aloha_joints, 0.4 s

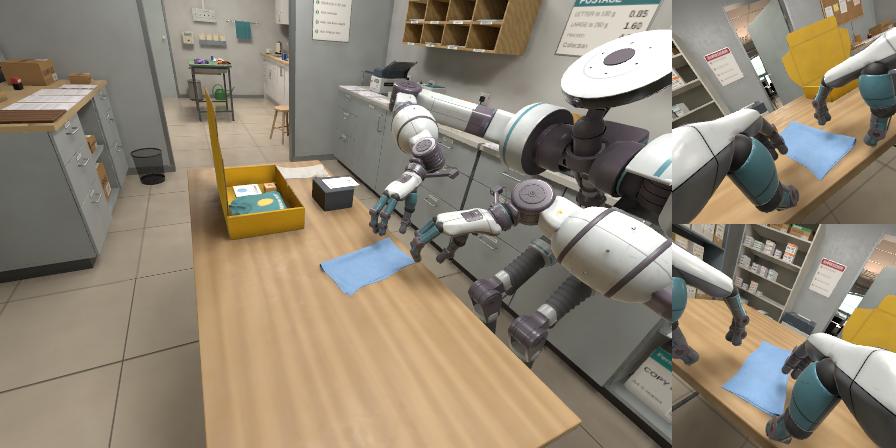R joints -39 123 68 132 38 -51 87, 692 -102 56, 22 22 -95, 94 20 27, 78, tips 21 8 153, 30 106 154, 6 108 154. L joints 106 51 -72 134 36 -72 74, 677 50 68, 25 -22 -94, -93 19 -30, 56, tips 21 -20 153, 30 -96 154, 5 -96 155. Torso joints 295. Base. Camera 1178 534 525, -37 -77 -52, -92 39 7
[1.854, 0.897, -1.256, 2.335, 0.620, -1.249, 1.288, 0.47, 0.021, -0.020, 0.153, 0.030, -0.096, 0.154, 0.005, -0.096, 0.155, -0.686, 2.140, 1.189, 2.297, 0.657, -0.898, 1.519, 0.66, 0.021, 0.008, 0.153, 0.030, 0.106, 0.154, 0.006, 0.108, 0.154, 0.295, 0.000, 0.000, 0.000]

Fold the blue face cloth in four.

[1.819, 0.803, -1.280, 2.335, 0.509, -1.309, 1.344, 0.48, 0.021, -0.020, 0.153, 0.030, -0.097, 0.154, 0.005, -0.097, 0.155, -0.710, 2.123, 1.187, 2.338, 0.589, -0.915, 1.559, 0.59, 0.021, 0.014, 0.153, 0.030, 0.102, 0.154, 0.006, 0.104, 0.154, 0.294, 0.000, 0.000, 0.000]
